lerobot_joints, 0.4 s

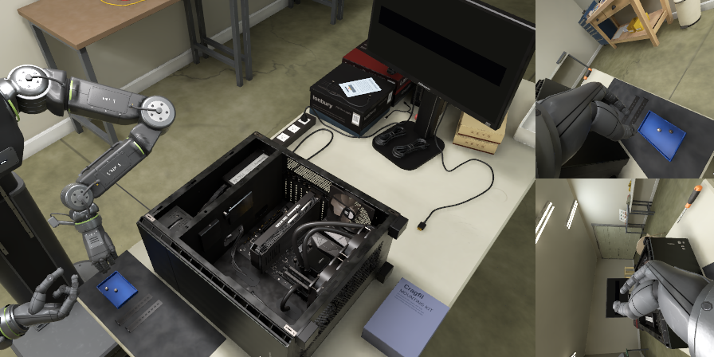R joints 88 42 -116 98 71 40 142, 544 -13 412, -14 82 55, 84 39 -38, 8, tips 13 25 104, 13 54 105, 5 37 62, -9 34 55, -18 33 50. L joints 59 49 -99 134 18 -72 75, 373 98 142, -2 4 -100, -93 37 3, 11, tips 13 -21 105, 13 -53 105, 5 -37 62, -8 -34 56, -18 -32 50. Torso joints 779. Base. Camera 1150 -91 1169, -47 50 -73, 75 66 -2
{"right_j1.pos": 88.0, "right_j2.pos": 41.7, "right_j3.pos": -115.8, "right_j4.pos": 97.9, "right_j5.pos": 71.3, "right_j6.pos": 39.8, "right_j7.pos": 141.8, "right_grip.pos": 10, "right_thumb_x.pos": 12.8, "right_thumb_y.pos": 24.9, "right_thumb_z.pos": 103.8, "right_index_x.pos": 12.9, "right_index_y.pos": 53.7, "right_index_z.pos": 104.9, "right_middle_x.pos": 5.2, "right_middle_y.pos": 37.0, "right_middle_z.pos": 62.0, "right_ring_x.pos": -8.7, "right_ring_y.pos": 33.8, "right_ring_z.pos": 55.4, "right_little_x.pos": -17.6, "right_little_y.pos": 32.8, "right_little_z.pos": 50.1, "left_j1.pos": 59.0, "left_j2.pos": 49.0, "left_j3.pos": -98.9, "left_j4.pos": 133.5, "left_j5.pos": 17.7, "left_j6.pos": -71.9, "left_j7.pos": 74.8, "left_grip.pos": 14, "left_thumb_x.pos": 12.7, "left_thumb_y.pos": -21.3, "left_thumb_z.pos": 104.7, "left_index_x.pos": 12.8, "left_index_y.pos": -53.2, "left_index_z.pos": 105.4, "left_middle_x.pos": 5.4, "left_middle_y.pos": -36.5, "left_middle_z.pos": 62.5, "left_ring_x.pos": -8.2, "left_ring_y.pos": -33.6, "left_ring_z.pos": 55.5, "left_little_x.pos": -18.2, "left_little_y.pos": -32.3, "left_little_z.pos": 50.3, "t1.pos": 779.3, "forward.pos": 0.0, "left.pos": 0.0, "turn_left.pos": 0.0}

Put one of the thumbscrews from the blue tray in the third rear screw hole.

{"right_j1.pos": 87.9, "right_j2.pos": 41.6, "right_j3.pos": -115.8, "right_j4.pos": 97.8, "right_j5.pos": 71.3, "right_j6.pos": 39.9, "right_j7.pos": 141.9, "right_grip.pos": 0, "right_thumb_x.pos": 14.1, "right_thumb_y.pos": 34.3, "right_thumb_z.pos": 101.8, "right_index_x.pos": 14.6, "right_index_y.pos": 43.1, "right_index_z.pos": 102.4, "right_middle_x.pos": 5.3, "right_middle_y.pos": 36.8, "right_middle_z.pos": 60.7, "right_ring_x.pos": -8.8, "right_ring_y.pos": 33.8, "right_ring_z.pos": 54.2, "right_little_x.pos": -17.9, "right_little_y.pos": 32.8, "right_little_z.pos": 49.5, "left_j1.pos": 48.0, "left_j2.pos": 44.2, "left_j3.pos": -104.3, "left_j4.pos": 124.2, "left_j5.pos": 0.4, "left_j6.pos": -67.6, "left_j7.pos": 84.2, "left_grip.pos": 0, "left_thumb_x.pos": 14.2, "left_thumb_y.pos": -39.3, "left_thumb_z.pos": 99.0, "left_index_x.pos": 15.9, "left_index_y.pos": -36.9, "left_index_z.pos": 99.2, "left_middle_x.pos": 5.1, "left_middle_y.pos": -36.5, "left_middle_z.pos": 59.5, "left_ring_x.pos": -8.4, "left_ring_y.pos": -34.7, "left_ring_z.pos": 52.6, "left_little_x.pos": -17.8, "left_little_y.pos": -33.1, "left_little_z.pos": 47.2, "t1.pos": 779.7, "forward.pos": 0.0, "left.pos": 0.0, "turn_left.pos": 0.0}
